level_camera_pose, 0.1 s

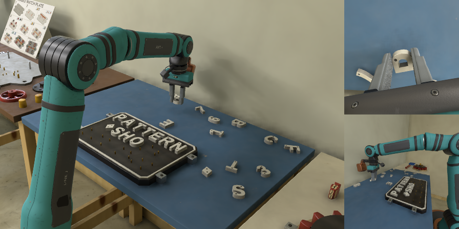R 42 601 1339, 0 100 0, -91 0 42, 30. Camera 652, 2 44 90, 100 -4 0
R511650585500600500409500542030

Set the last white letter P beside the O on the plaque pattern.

R507646573500600500403500525020
